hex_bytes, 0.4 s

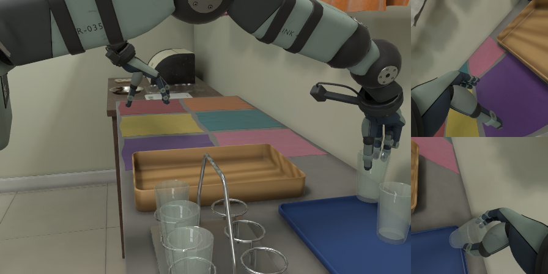R 299 240 648, 0 100 0, 66 0 75, 47, tips 13 9 104, 20 69 105, 5 69 105, -8 35 49. L -147 205 972, 0 100 0, -91 0 -40, 81, tips 13 10 103, 18 -89 104, 3 -89 105, -11 -90 102. Base. Camera 342, 0 29 96, 100 0 0

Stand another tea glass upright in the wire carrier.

85062860A7F780B5B898B80080080080080080080080080080080C7F5800800800800800800000800800800800800800800800800800800800800800800
